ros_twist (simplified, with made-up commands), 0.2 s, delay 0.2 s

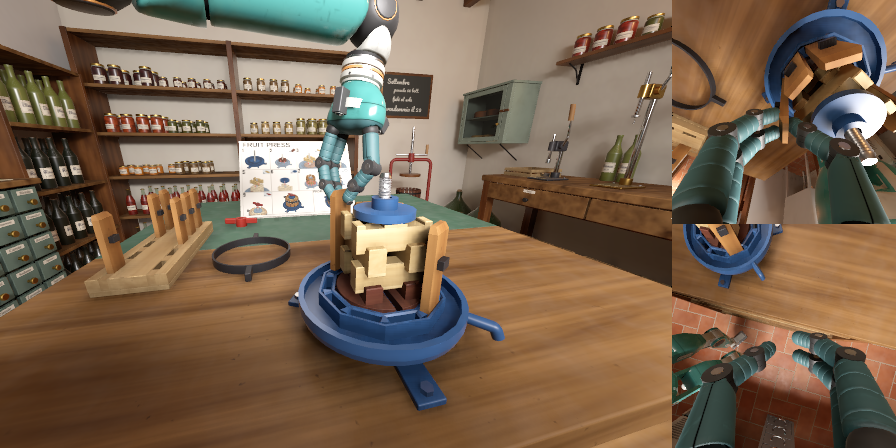R 440 -217 203, 21 34 -92, 82 -58 -3, 17, tips 0 -18 146, 12 17 147, -12 17 147. L 530 176 178, -20 8 -98, -33 -94 -1, 5, tips 0 11 145, 12 -11 146, -12 -10 147. Base. Head 24 17. Camera 193 38 241, 87 39 -30, 41 -91 0

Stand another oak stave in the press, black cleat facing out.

right_twist: {linear: {x: 0.000, y: 0.000, z: 0.000}, angular: {x: 0.00, y: 0.00, z: 0.00}}
right_gripper: {position: 0.017}
right_thumb: {thumb_x: 0.000, thumb_y: 0.000, thumb_z: 0.000}
right_index: {index_x: 0.000, index_y: 0.000, index_z: 0.000}
right_middle: {middle_x: 0.000, middle_y: 0.000, middle_z: 0.000}
left_twist: {linear: {x: 0.004, y: 0.009, z: -0.043}, angular: {x: -0.41, y: 0.13, z: 0.00}}
left_gripper: {position: 0.000}
left_thumb: {thumb_x: 0.000, thumb_y: 0.000, thumb_z: 0.000}
left_index: {index_x: 0.000, index_y: 0.000, index_z: 0.000}
left_middle: {middle_x: 0.000, middle_y: 0.000, middle_z: 0.000}
cmd_vel: {linear: {x: 0.000, y: 0.000}, angular: {z: 0.00}}
head: {pan: 0.00, tilt: 0.00}
